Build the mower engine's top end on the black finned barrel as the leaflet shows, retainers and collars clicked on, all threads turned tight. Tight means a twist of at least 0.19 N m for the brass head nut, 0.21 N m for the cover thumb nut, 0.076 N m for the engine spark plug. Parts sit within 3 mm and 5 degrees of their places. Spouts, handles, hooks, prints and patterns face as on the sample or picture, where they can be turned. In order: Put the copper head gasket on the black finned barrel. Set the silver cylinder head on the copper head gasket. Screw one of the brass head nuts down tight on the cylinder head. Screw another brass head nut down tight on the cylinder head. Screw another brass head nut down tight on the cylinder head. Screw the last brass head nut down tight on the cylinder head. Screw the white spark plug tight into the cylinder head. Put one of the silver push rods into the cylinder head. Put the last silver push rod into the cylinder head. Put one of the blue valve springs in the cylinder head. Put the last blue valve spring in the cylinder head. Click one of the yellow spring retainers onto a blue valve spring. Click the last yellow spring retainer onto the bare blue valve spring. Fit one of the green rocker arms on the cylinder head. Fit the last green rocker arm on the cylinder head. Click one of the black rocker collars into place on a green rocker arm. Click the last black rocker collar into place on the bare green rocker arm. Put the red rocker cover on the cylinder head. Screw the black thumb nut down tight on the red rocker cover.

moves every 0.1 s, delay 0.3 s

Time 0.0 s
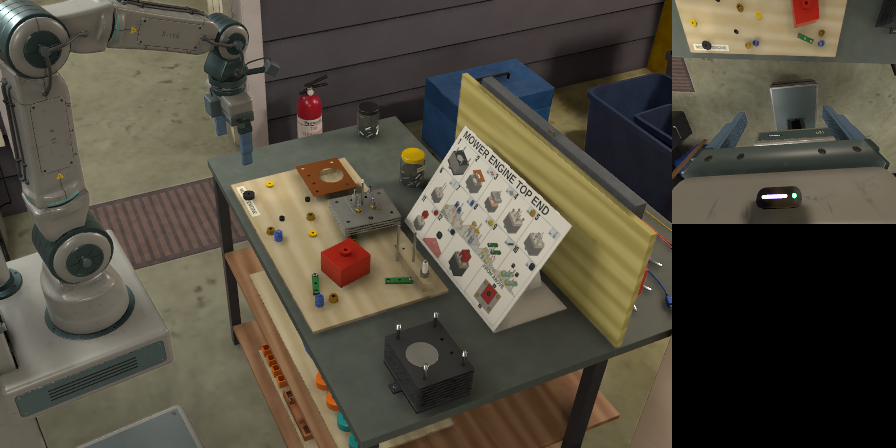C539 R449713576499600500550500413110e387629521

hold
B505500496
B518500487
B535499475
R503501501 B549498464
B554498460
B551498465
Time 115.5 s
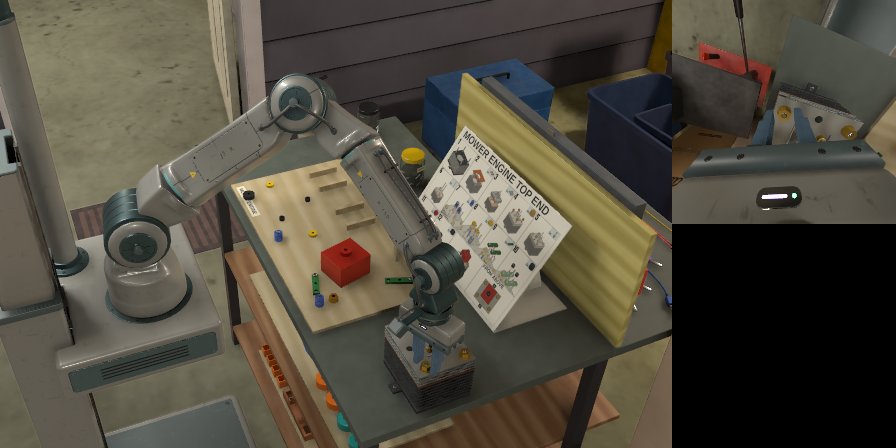C539 R541776493500600500420500560028e486668540

R500500500500435500500
R500500500500435501500
R500499500500435501500
R500500500500436501500e495495481
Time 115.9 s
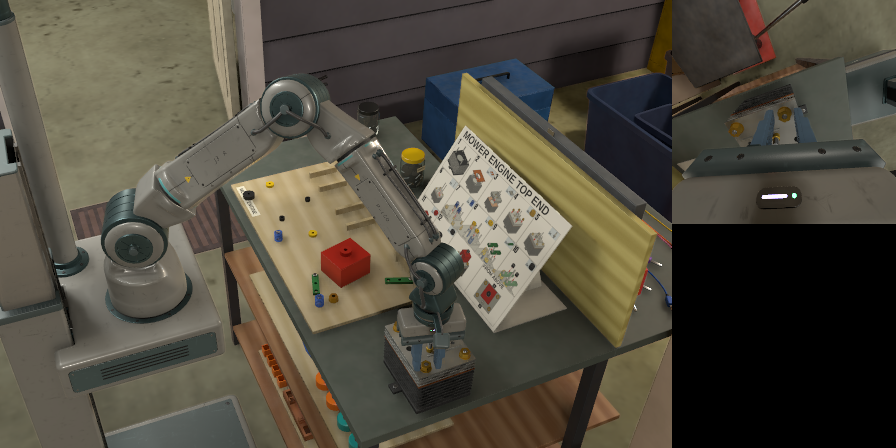C539 R541776493500600500403500475028e484663531

R499500500501436500500
R500500500501436500500
R500500500500435500500
R500500500500435500500
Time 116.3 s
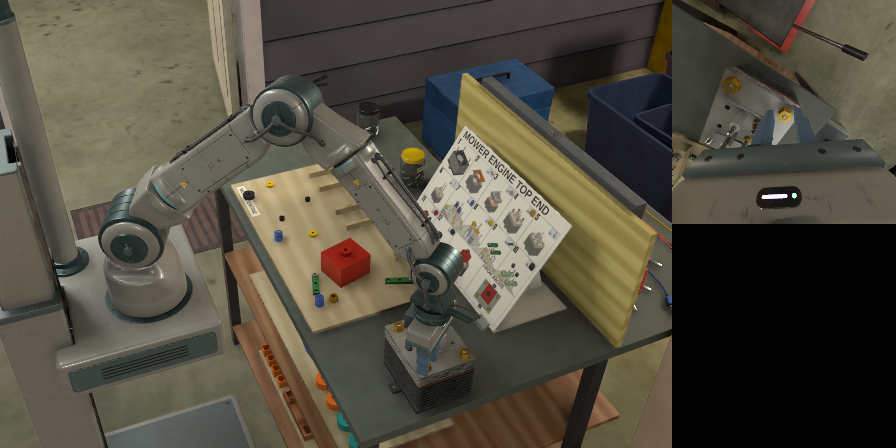C539 R541775493499600500460500408028e481660522

R500501500500435500500
R500500499500436500500
R500500500500436500500
R500500501500436500500
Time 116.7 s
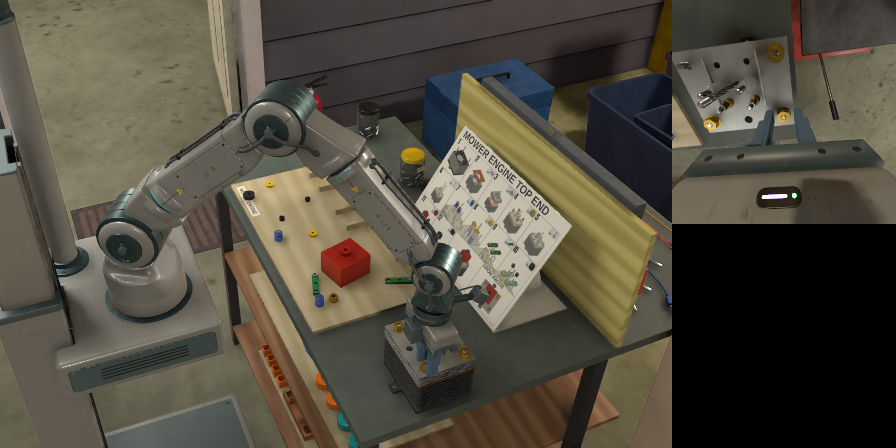C539 R541776493500600501547501412028e479659513

R500500500500435500500
R500500500500435500500
R499500500500436500500e495503481
R499501500500436500500
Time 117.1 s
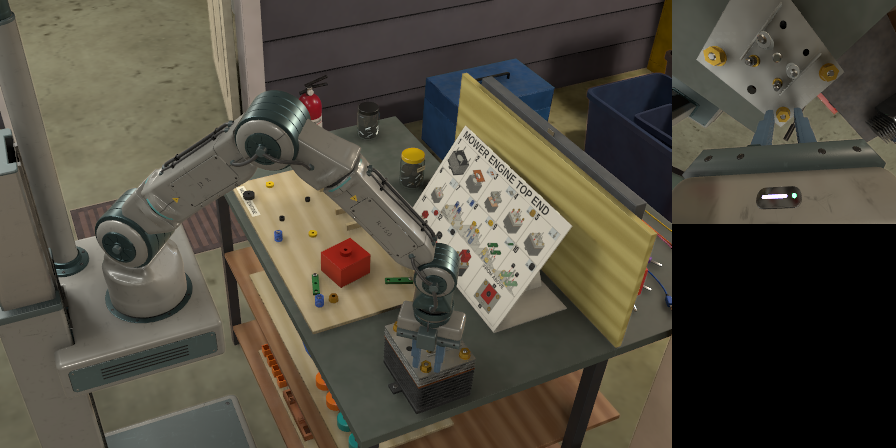C539 R541775493500600500598500481028e476659504

R500501500500439500500
R500500500500460500500
hold
R500500501500497500500
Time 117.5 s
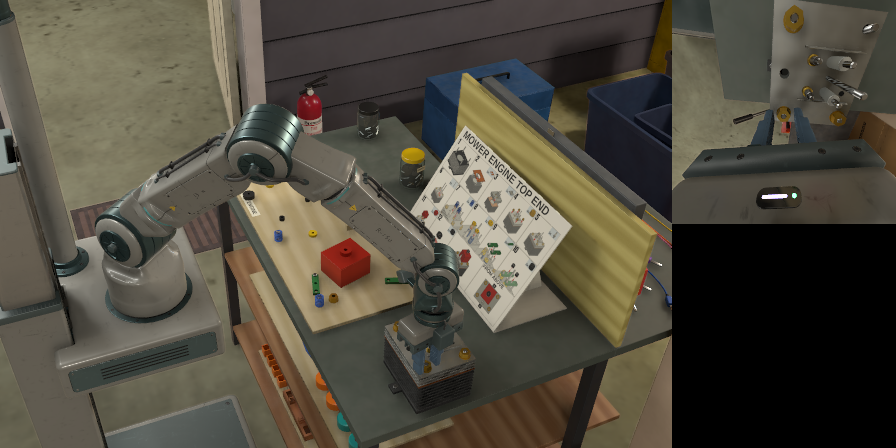C539 R541776493500600500576500565028e474660496

hold
hold
R500500500500501500472
hold
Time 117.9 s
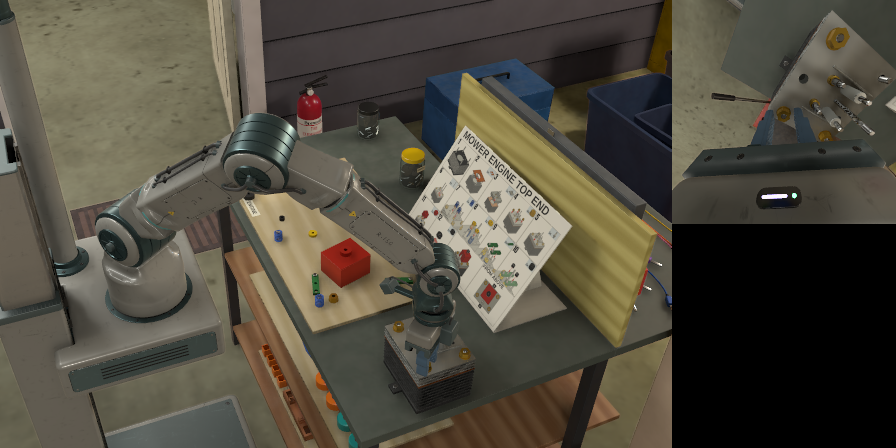C539 R541776493500600500548500587028e473661493

hold
hold
R500500501500513500500
R500500500500535500500
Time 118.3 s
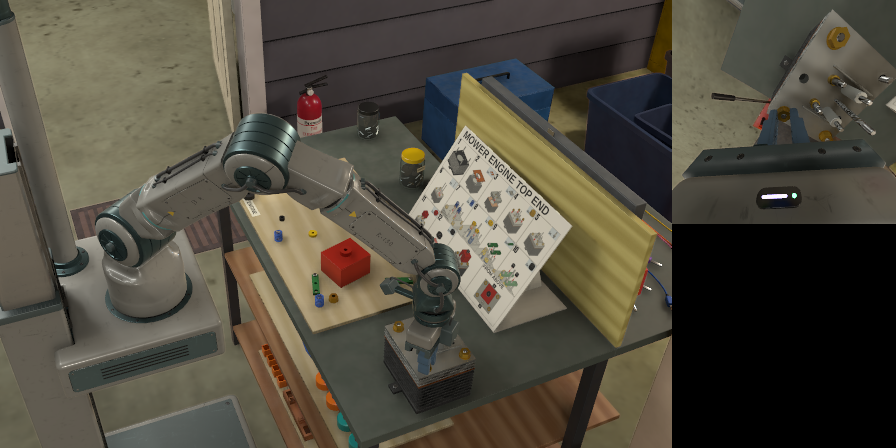C539 R541776492500600500549500587016e473661493

R500500500500553500500
R500500500500560500500
R500500501500561500500
R500500501500562500500
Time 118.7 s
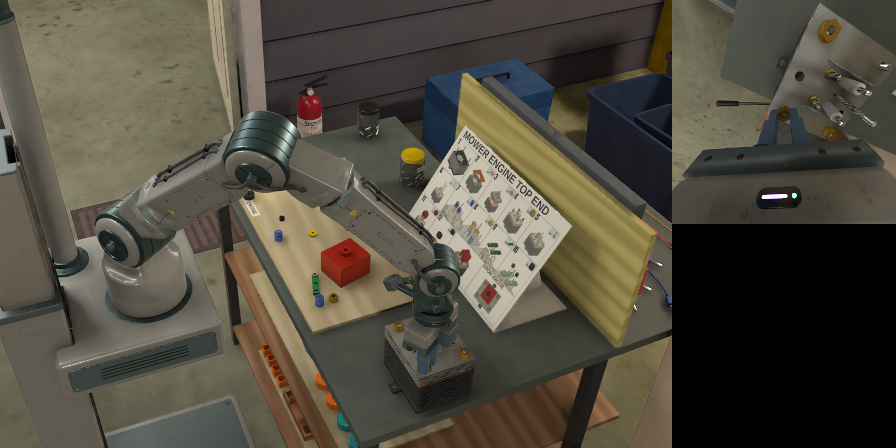C539 R541776492500600500565500576016e474661495

R501500501500562500500
R501499501500561500500
R501499501500561500500
R501499501500561500500
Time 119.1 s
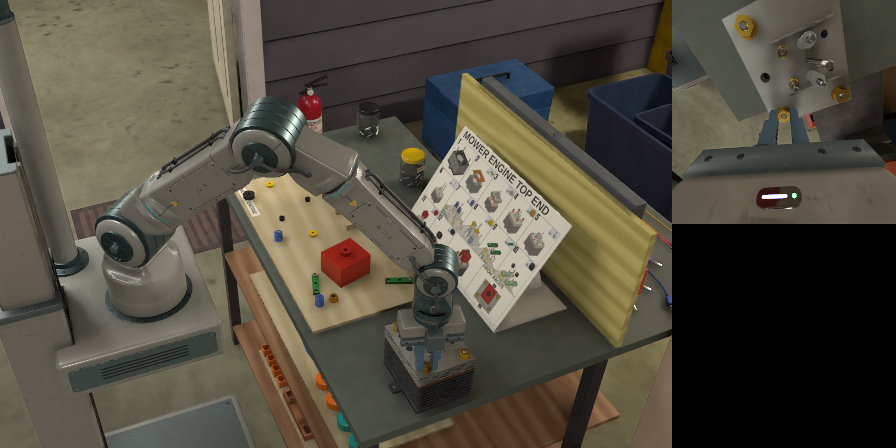C539 R541776492499600501600501501016e476659503

R501499500500561500500
R501499500500561500500
R502499500499562500500
R502499500499562500500
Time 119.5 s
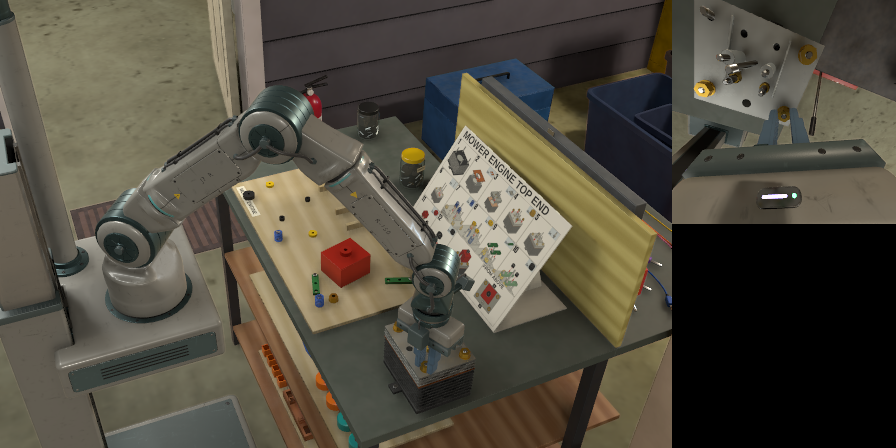C539 R541776493499600501567501426016e478659511

R502499500499561500500e507505525
R502499500499561499500
R502499500499561499500
R502499500499562499500
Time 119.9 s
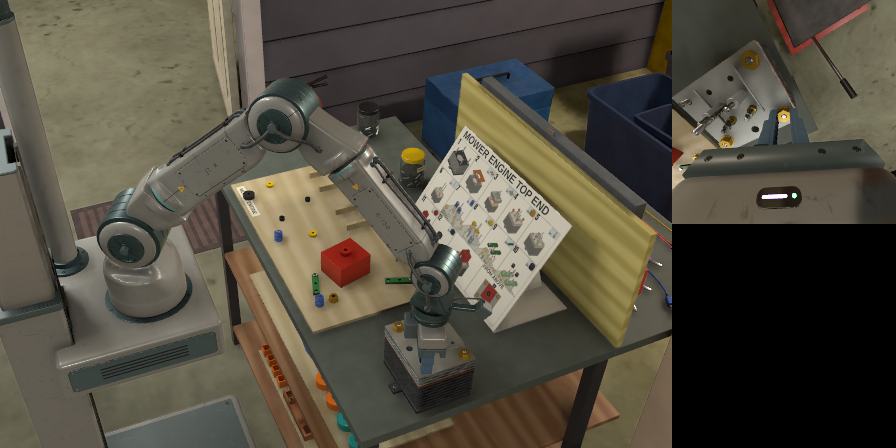C539 R541776493499600501488501401016e480660519

R501499499499562499500
R501499499499561499500
R501499499500561499500
R501499499500561499500
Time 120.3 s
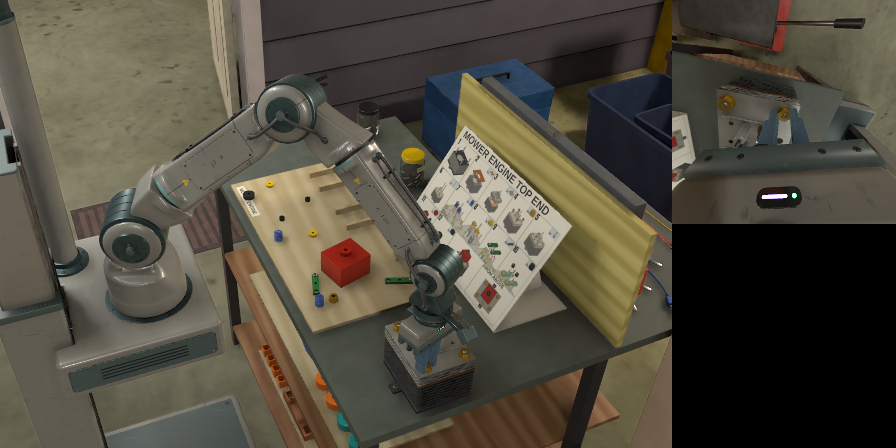C539 R541776493499600501418500443016e483662528

R501499499499562500500
R501499499499562500500
R500499500499561500500
R500499500499561499500
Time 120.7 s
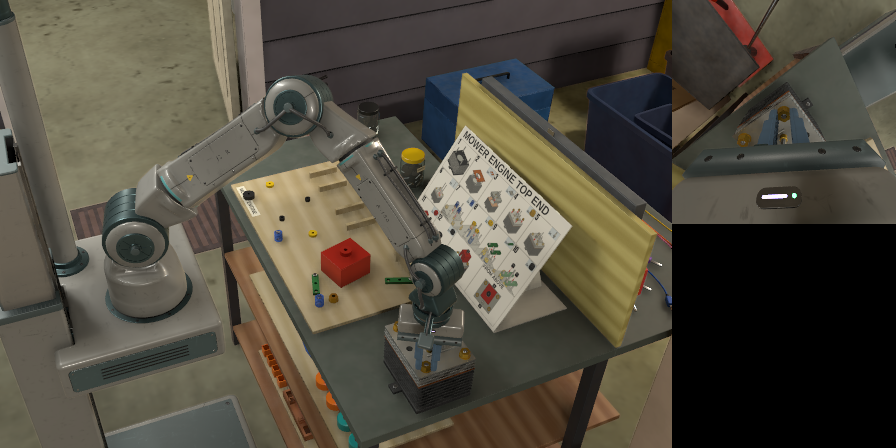C539 R541776493499600501403499524016e485666536

R500499500499561499500e506515522
R500499500499562500500
R500498500499549500500
R500498500500526500500
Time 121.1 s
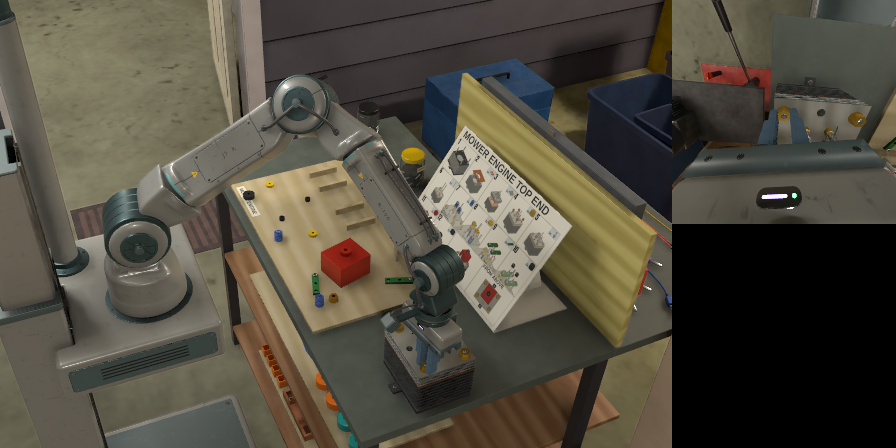C539 R541776493499600501455499589016e488671543

hold
R500499500500502500500
hold
R500499500500501500510
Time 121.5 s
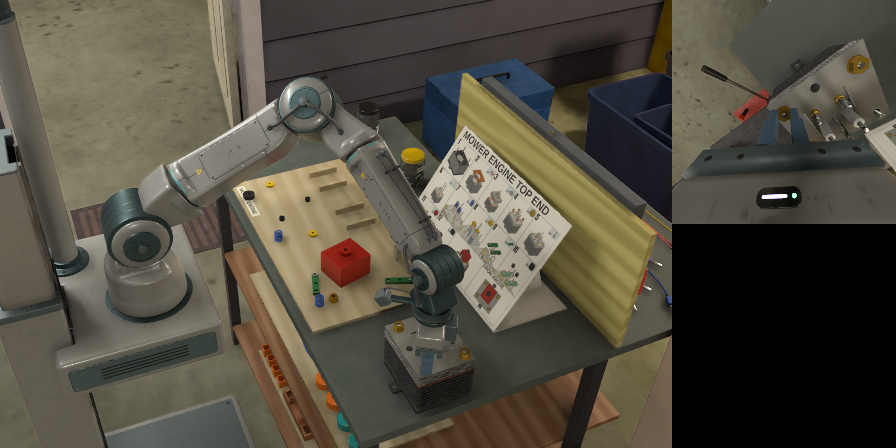C539 R541776493500600501517499599016e490676549

R500499500500501500508
hold
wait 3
R499499501
hold
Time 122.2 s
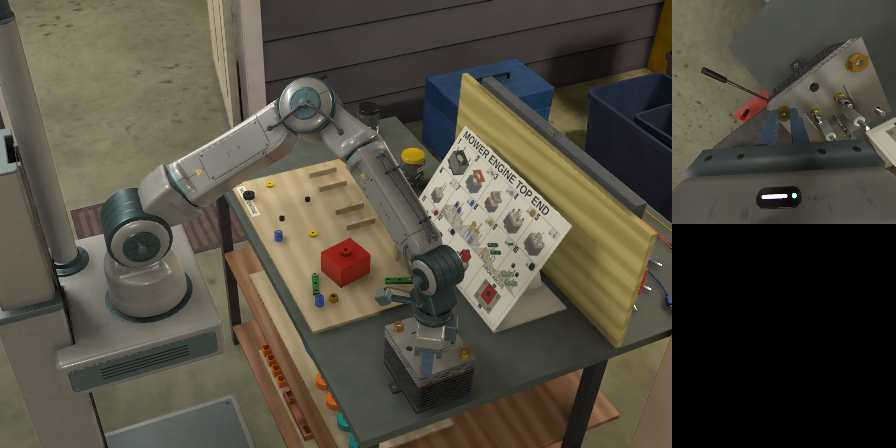C539 R541776493500600501518499598021e490676549

hold
hold
R500497499
R499491501
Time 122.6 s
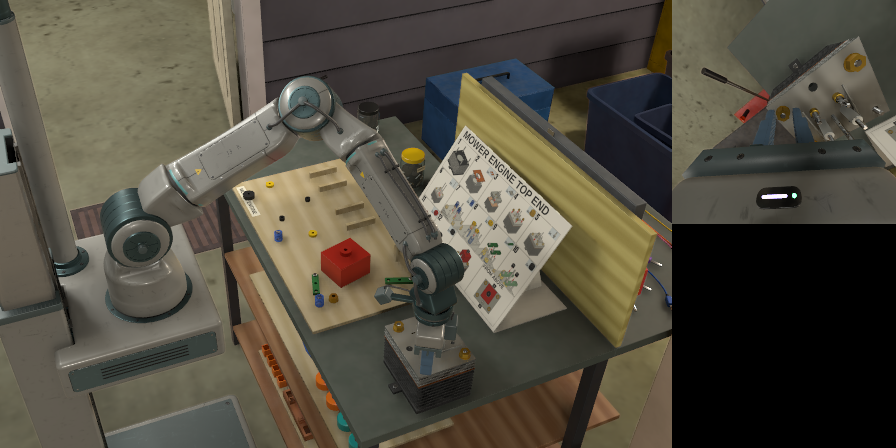C539 R541776493500600501518499598024e490675549

R495481507500495500500
R490475516500488500500
R485477525500475500500
R480485532500464500500
R479492534500456500500
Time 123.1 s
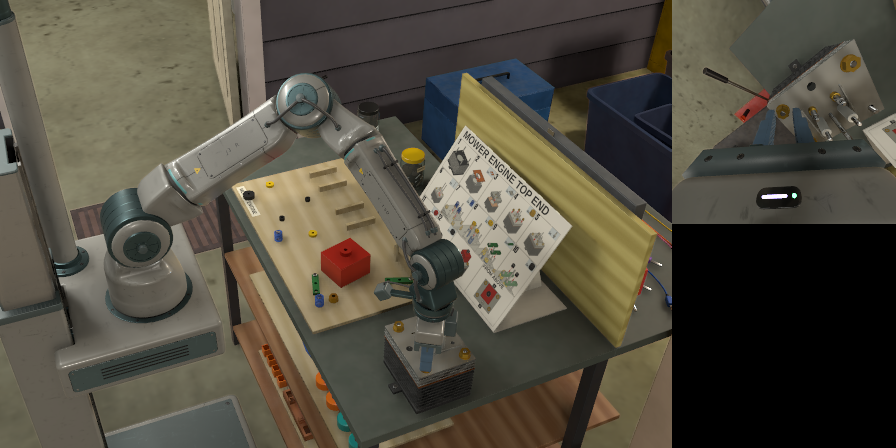C539 R540772494499600501516499599024e488673550

R479496534500454500510
R480499532500454501500
R480501531500454501500
R481503530500454501500
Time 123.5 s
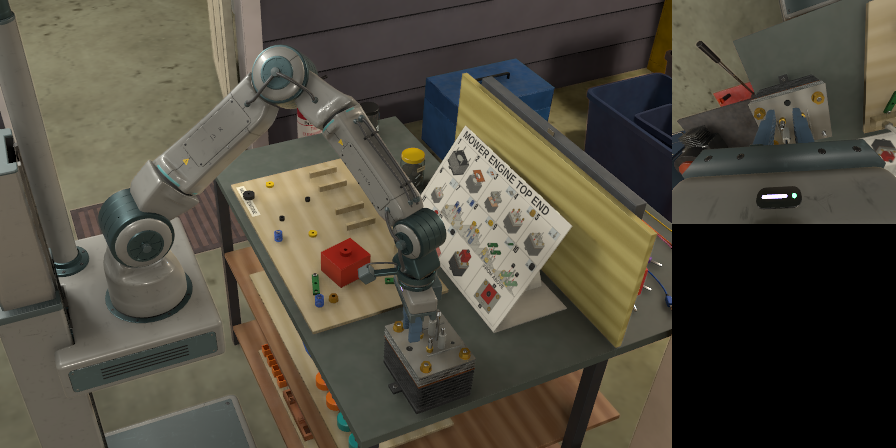C539 R533766505500600501472499596024e477661554

R482504529500454500500
R483504529501454500500
R482505528501454501500
R482506527500454501500
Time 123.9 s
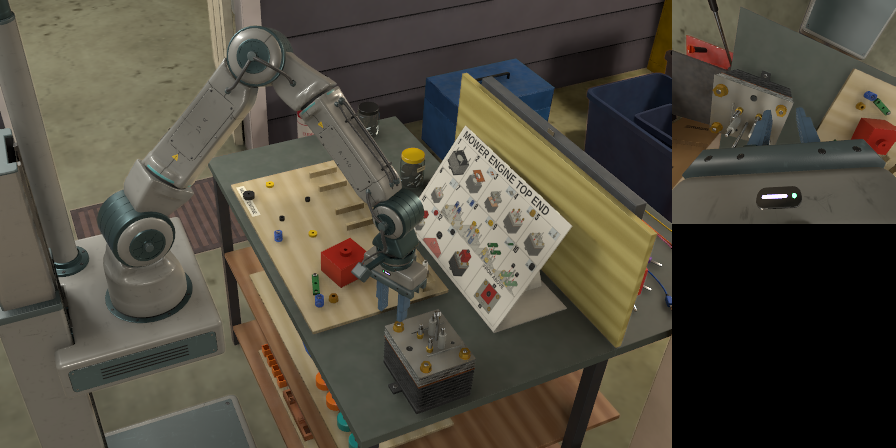C539 R525766518500600500420500560034e468652554

R483507528500454500500
R483507529500454500500
R482508528500454500500
R482510528500454501500
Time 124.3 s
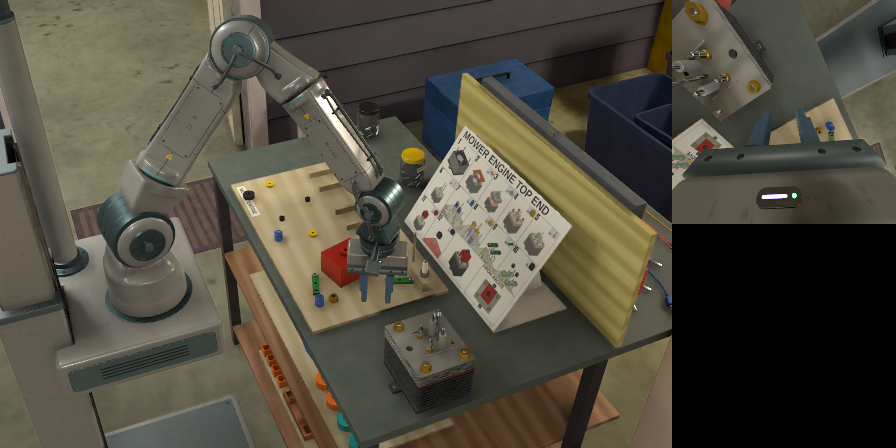C539 R518768529499600500400499500034e461647552

R482511529501454501500e495498500
R482514529501454500500
R481516530500454500500
R481519531500455500500
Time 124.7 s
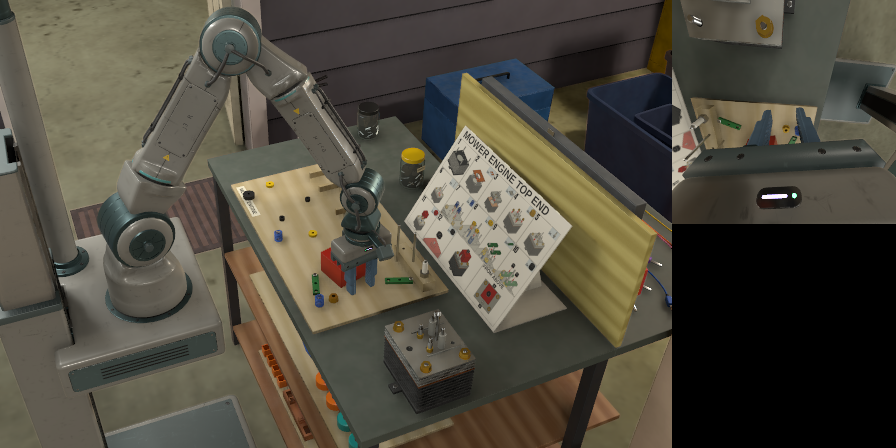C539 R511771540500600500420500439034e457644550

R481523531500458500500
R482528527500471500500
R486530522500485500500
R492524513
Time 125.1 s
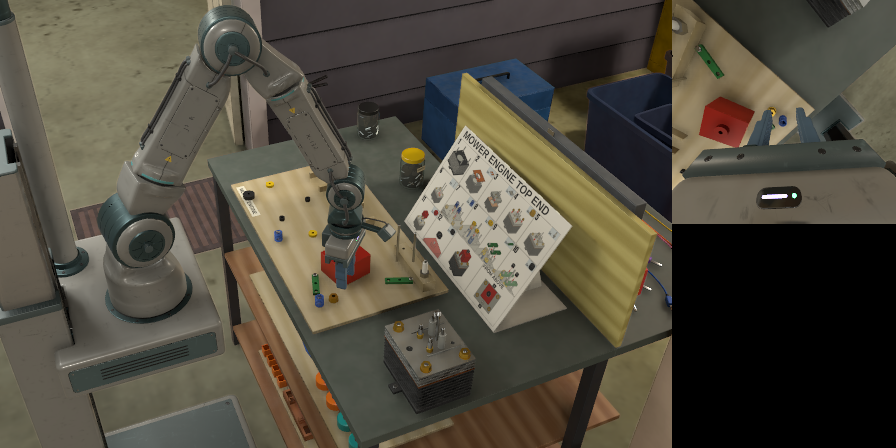C539 R503777552500600500472500404034e457644551

R497515506
R499506500
hold
R500500500
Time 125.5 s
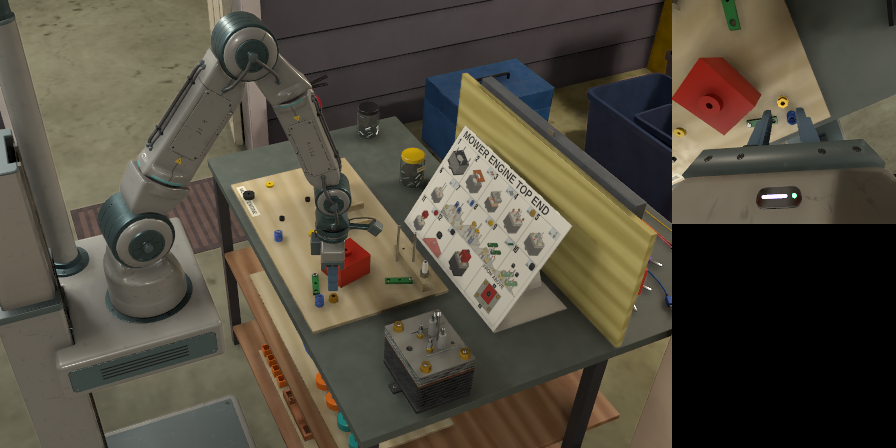C539 R497788561499600500500500400034e463649556

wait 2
R502508500
R502515500
R502520500
R501518499500501500500
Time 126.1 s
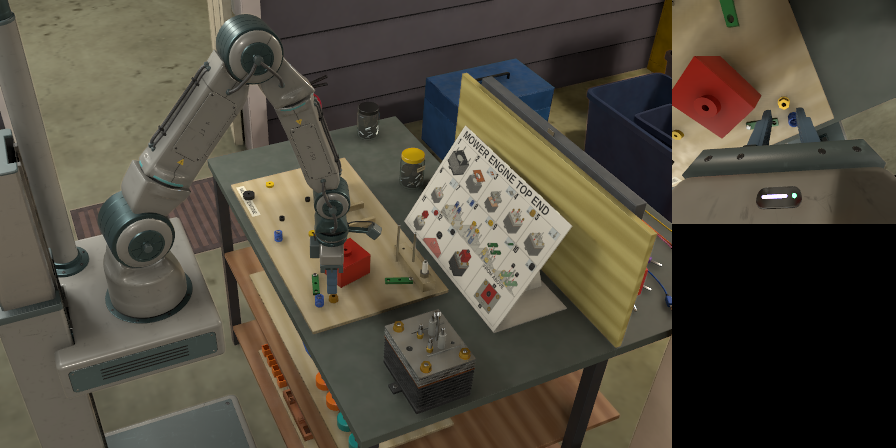C539 R497790561500600500500500400034e464650556

R500514499
R500510500
hold
hold
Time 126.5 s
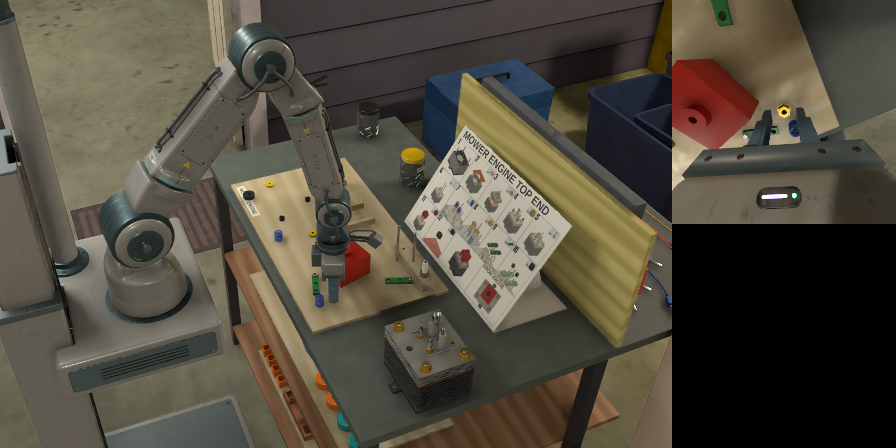C539 R498797561499600500499500400034e469655557

hold
R500500500
hold
R500500500500500500466
hold
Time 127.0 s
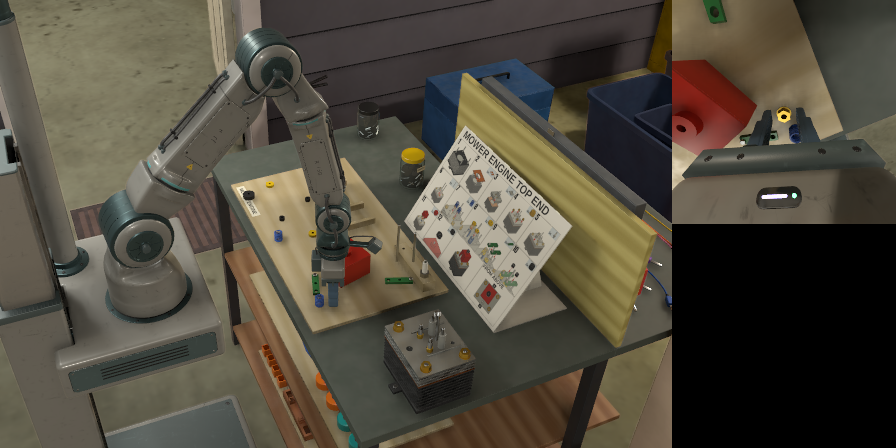C539 R498799561500600500499500400034e471657557

hold
hold
hold
hold
